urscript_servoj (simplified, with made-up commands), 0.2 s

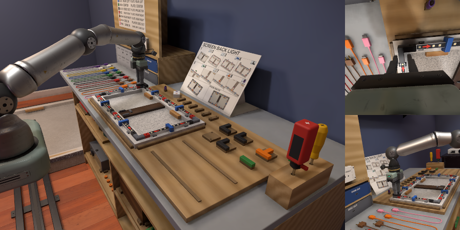R joints -30 67 1 35 0 78 30, 667 359 78, -1 0 -100, 0 -100 0, 26. Torso joints 453. Camera 133 -839 502, 47 76 -44, 85 -53 0
servoj([-0.5162, 1.1626, 0.0091, 0.6182, -0.0055, 1.3650, 0.5238])
rq_move(195)
set_torso([0.453])

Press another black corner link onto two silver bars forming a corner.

servoj([-0.4860, 1.1046, 0.0089, 0.7129, -0.0066, 1.3220, 0.4946])
